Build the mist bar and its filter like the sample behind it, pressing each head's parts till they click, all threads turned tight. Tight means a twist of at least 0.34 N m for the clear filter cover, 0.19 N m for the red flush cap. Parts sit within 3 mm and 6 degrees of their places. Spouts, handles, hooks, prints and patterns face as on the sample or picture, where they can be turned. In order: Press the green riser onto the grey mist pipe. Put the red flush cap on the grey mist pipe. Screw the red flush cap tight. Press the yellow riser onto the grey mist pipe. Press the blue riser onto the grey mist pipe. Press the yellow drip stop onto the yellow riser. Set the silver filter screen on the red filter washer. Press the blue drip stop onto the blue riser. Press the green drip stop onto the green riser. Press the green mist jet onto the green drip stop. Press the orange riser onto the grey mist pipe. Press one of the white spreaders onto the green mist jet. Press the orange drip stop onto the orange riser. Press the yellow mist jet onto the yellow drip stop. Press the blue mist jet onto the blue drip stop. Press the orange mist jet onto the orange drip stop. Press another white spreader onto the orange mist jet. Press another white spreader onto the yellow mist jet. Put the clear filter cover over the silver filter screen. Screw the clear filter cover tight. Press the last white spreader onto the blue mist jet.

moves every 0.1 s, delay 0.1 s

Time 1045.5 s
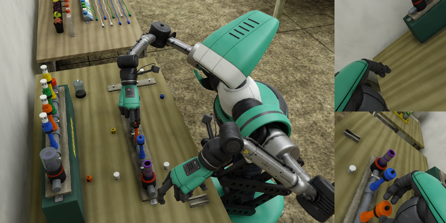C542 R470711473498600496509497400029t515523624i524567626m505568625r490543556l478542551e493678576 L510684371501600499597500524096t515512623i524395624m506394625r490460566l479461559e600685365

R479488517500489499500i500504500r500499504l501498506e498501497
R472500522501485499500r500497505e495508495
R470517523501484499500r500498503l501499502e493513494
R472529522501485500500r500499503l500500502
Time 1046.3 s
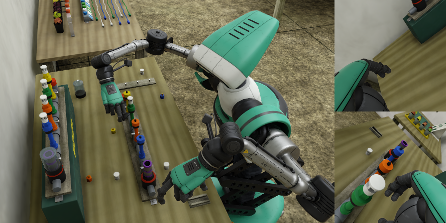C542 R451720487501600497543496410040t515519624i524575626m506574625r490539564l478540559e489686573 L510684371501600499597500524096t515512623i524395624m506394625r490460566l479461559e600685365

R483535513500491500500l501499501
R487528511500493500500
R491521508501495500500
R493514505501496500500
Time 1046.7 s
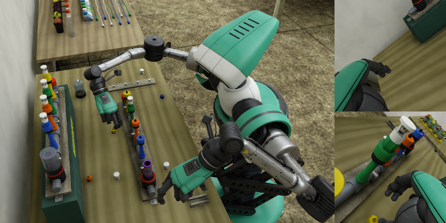C542 R444736493502600497555496416040t515519624i524575626m506574625r490540566l479539560e487693569 L510684371501600499597500524096t515512623i524395624m506394625r490460566l479461559e600685365

R496507502
R499502501
hold
hold
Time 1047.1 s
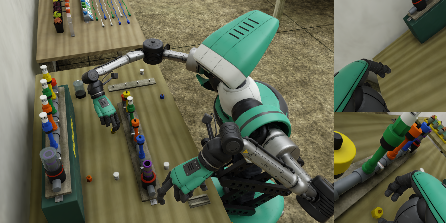C542 R442739495503600498558497418040t515519624i524575626m506574625r490540566l479539560e486694568 L510684371501600499597500524096t515512623i524395624m506394625r490460566l479461559e600685365

R500508500t500502500i500496499m500497500
R500517500t500505500i500494499m500495500
R500520500i500494500
R500515500t500504500i500496500m500495500e500503500
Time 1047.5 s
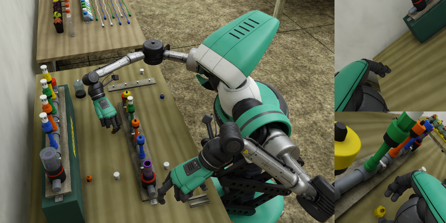C542 R443743495503600498558497418036t515521624i524571625m506571625r490540566l479539560e486696568 L510684371501600499597500524096t515512623i524395624m506394625r490460566l479461559e600685365

R500508500t500503500i500496500m500495500
R500502500t500503500i500495500m500495500
Rt500504500m500495500
Rt500504500i500496500m500495500
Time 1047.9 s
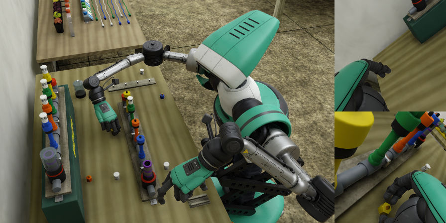C542 R442747495503600498557497418025t515525624i524566625m506565625r490540566l479539560e486697568 L510684371501600499597500524096t515512623i524395624m506394625r490460566l479461559e600685365

Rt500504500i500495500m500495500
Rt500504500i500495500m500495500
Rt500504500i500495500m500495500
Rt500499500i500495500m500495500
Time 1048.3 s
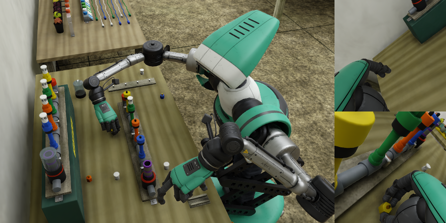C542 R442747495503600498557497418016t515529624i524561625m506559625r490540566l479539560e486697568 L510684371501600499597500524096t515512623i524395624m506394625r490460566l479461559e600685365

Ri499500500m500497500
Rt501508498i499497499m500498498r500500499l500500499
Rt502517496i499495498m500496497r500500497l500500497
Rt502519495i499492497m500495497l501500497
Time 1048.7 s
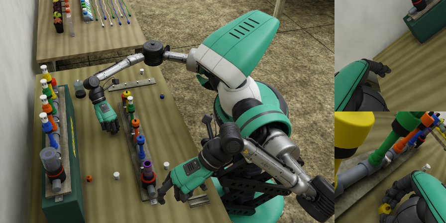C542 R442747495503600498557497418014t515528624i524559626m506556626r490540566l479539560e486697568 L510684371501600499597500524096t515512623i524395624m506394625r490460566l479461559e600685365

Rt501513496i499493497m500495498r500500497
Ri498491497m500494498r500500497l501501497
R501498500t502513496
R501491501r500500497
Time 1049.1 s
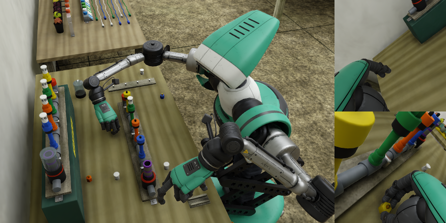C542 R442747495503600498557497418011t514531624i524559625m506556625r490540562l479539556e486697568 L510684371501600499597500524096t515512623i524395624m506394625r490460566l479461559e600685365

R502481503500501500500t502514496m499494497r500500497l500500498
R504471506500504500500t502515496l500500498
R508465510500507500500i498491497r500501497l500500498
R511458516500511500500l500501498e513484526
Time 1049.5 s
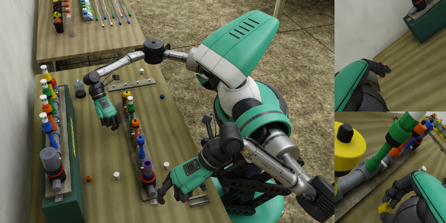C542 R443740496502600498556497417011t515531624i524559626m506556625r490540559l479540553e487695570 L510684371501600499597500524096t515512623i524395624m506394625r490460566l479461559e600685365

R513454519500513499500t503516495m500494497e516482528
R515452521500514498500i498490496r499501499e518484528
R515452521500514498500t503518494i498489496m500493497l500501499e519486526
R515454521500514499500r499501499e519487524
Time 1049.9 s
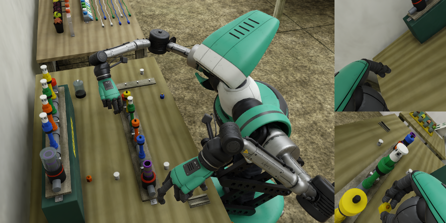C542 R448722503503600497540497408011t515532624i524559626m506556625r490541557l479541552e493688581 L510684371501600499597500524096t515512623i524395624m506394625r490460566l479461559e600685365

R515456521500514499500r500502499e519489522
R515465521500513499500
R513474519500512499500
R510487515500510499500
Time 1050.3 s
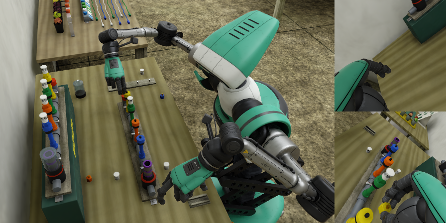C542 R455704512503600497521496402011t515532624i524559626m506556625r490543556l478542551e501684590 L510684371501600499597500524096t515512623i524395624m506394625r490460566l479461559e600685365

R508495511500508499500
R504500506
hold
R500500500
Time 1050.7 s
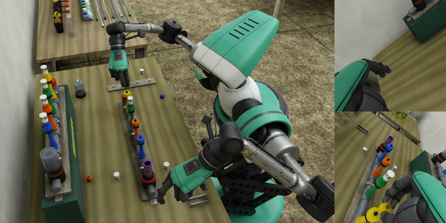C542 R458701516503600496509496400011t515532624i524559626m506556625r490543556l478542551e506684595 L510684371501600499597500524096t515512623i524395624m506394625r490460566l479461559e600685365

hold
hold
R500506501
R500512501499501501500
R500514501
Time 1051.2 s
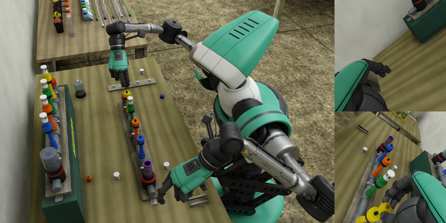C542 R458702516504600496509496401011t515532624i524559626m506556625r490543556l478542551e506685596 L510684371501600499597500524096t515512623i524395624m506394625r490460566l479461559e600685365

R500512500
R500510500
R500508500
R500507500
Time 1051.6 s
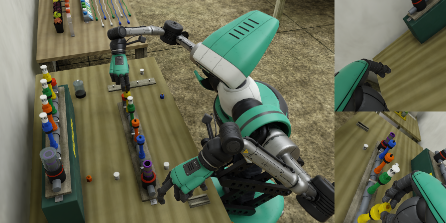C542 R458707517503600495509495400011t515532624i524559626m506556625r490543556l478542551e507687597 L510684371501600499597500524096t515512623i524395624m506394625r490460566l479461559e600685365

R500507500
hold
hold
R500502500
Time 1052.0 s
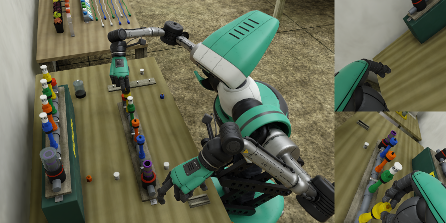C542 R458709517503600495509495400010t515532624i524559626m506556625r490543556l478542551e508688598 L510684371501600499597500524096t515512623i524395624m506394625r490460566l479461559e600685365

hold
R500503500t503521493i498487495m499492496
R500507500t504526490i497485494m499489495
R500512500t504527489m499489494
R500516501i496484494m500490495
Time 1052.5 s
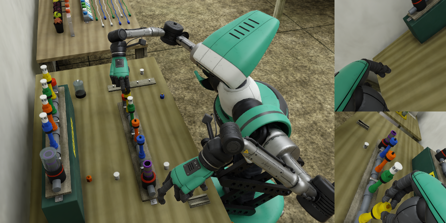C542 R458710516502600495508495400010t515532624i524558625m506555625r490543556l478542551e508688598 L510684371501600499597500524096t515512623i524395624m506394625r490460566l479461559e600685365

R500518501t504527489i497486494m500489494
hold
hold
hold
